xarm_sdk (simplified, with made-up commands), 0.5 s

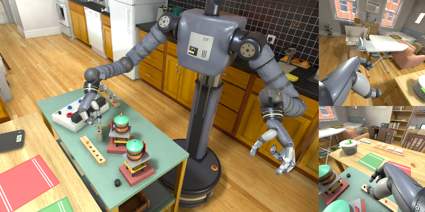R 626 -196 932, -2 55 -83, 100 3 0, 2, tips 16 34 122, 17 58 123, 6 43 72, -10 40 64, -21 39 58. L 499 461 1056, 71 -15 -68, -21 -98 0, 69, tips 15 -5 125, 23 -89 125, 6 -89 126, -10 -40 66, -21 -39 60. Base. Camera 1061 444 1547, -67 -47 -57, -60 80 6
right.set_servo_cartesian([625.8, -195.6, 932.5, -179.7, -33.6, 91.6])
right.set_gripper_position(17)
right.move_thumb(15.9, 33.7, 122.3)
right.move_index(16.8, 58.0, 123.1)
right.move_middle(6.4, 43.3, 72.2)
right.move_ring(-9.9, 40.1, 64.4)
right.move_little(-21.2, 39.3, 58.2)
left.set_servo_cartesian([498.6, 461.0, 1056.3, 179.7, -46.9, -11.8])
left.set_gripper_position(615)
left.move_thumb(14.9, -4.5, 124.8)
left.move_index(23.3, -89.0, 125.5)
left.move_middle(6.2, -88.9, 125.5)
left.move_ring(-9.7, -40.5, 66.2)
left.move_little(-21.4, -38.7, 59.8)
base.move(0.0, 0.0, 0.0)

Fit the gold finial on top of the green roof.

right.set_servo_cartesian([635.2, -297.7, 849.5, -180.1, -30.5, 90.4])
right.set_gripper_position(124)
right.move_thumb(15.2, 26.0, 123.9)
right.move_index(15.6, 67.5, 125.0)
right.move_middle(6.4, 43.1, 73.9)
right.move_ring(-9.9, 40.0, 66.1)
right.move_little(-20.9, 39.2, 60.2)
left.move_thumb(14.8, -4.7, 124.8)
left.move_index(23.2, -89.2, 125.5)
left.move_middle(6.1, -89.1, 125.5)
left.move_little(-21.2, -38.7, 59.9)
